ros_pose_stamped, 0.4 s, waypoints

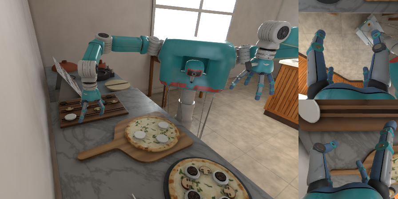R 523 -445 945, 0 0 -100, 6 100 0, 65, tips 0 -40 123, 93 0 111, 0 39 123, -92 0 112. L 435 217 1137, 0 0 -100, 0 -100 0, 126, tips 0 73 123, 73 0 123, 0 -73 123, -73 0 123. Base. Camera 1115 -53 1375, -87 -18 -46, -23 97 6
right_pose: {position: {x: 0.5226, y: -0.4449, z: 0.9453}, orientation: {x: 0.030, y: 1.000, z: 0.001, w: 0.000}}
right_gripper: {position: 0.0653}
right_thumb: {thumb_x: 0.0000, thumb_y: -0.0396, thumb_z: 0.1235}
right_index: {index_x: 0.0929, index_y: 0.0000, index_z: 0.1115}
right_middle: {middle_x: 0.0000, middle_y: 0.0391, middle_z: 0.1232}
right_ring: {ring_x: -0.0917, ring_y: 0.0000, ring_z: 0.1125}
left_pose: {position: {x: 0.4351, y: 0.2168, z: 1.1372}, orientation: {x: 1.000, y: 0.000, z: -0.001, w: 0.000}}
left_gripper: {position: 0.1261}
left_thumb: {thumb_x: 0.0000, thumb_y: 0.0727, thumb_z: 0.1231}
left_index: {index_x: 0.0728, index_y: 0.0000, index_z: 0.1231}
left_middle: {middle_x: 0.0000, middle_y: -0.0728, middle_z: 0.1231}
left_ring: {ring_x: -0.0728, ring_y: 0.0000, ring_z: 0.1231}
base: {forward: 0.0000, left: 0.0000, turn_left: 0.000}

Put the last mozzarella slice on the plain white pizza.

right_pose: {position: {x: 0.5127, y: -0.5826, z: 0.9383}, orientation: {x: -0.074, y: 0.997, z: 0.001, w: 0.001}}
right_gripper: {position: 0.0657}
right_thumb: {thumb_x: 0.0000, thumb_y: -0.0399, thumb_z: 0.1235}
right_index: {index_x: 0.0962, index_y: 0.0000, index_z: 0.1082}
right_middle: {middle_x: 0.0000, middle_y: 0.0396, middle_z: 0.1232}
right_ring: {ring_x: -0.0960, ring_y: 0.0000, ring_z: 0.1082}
left_pose: {position: {x: 0.4352, y: 0.2165, z: 1.1372}, orientation: {x: 1.000, y: 0.000, z: 0.000, w: 0.000}}
base: {forward: 0.0003, left: 0.0000, turn_left: 0.000}
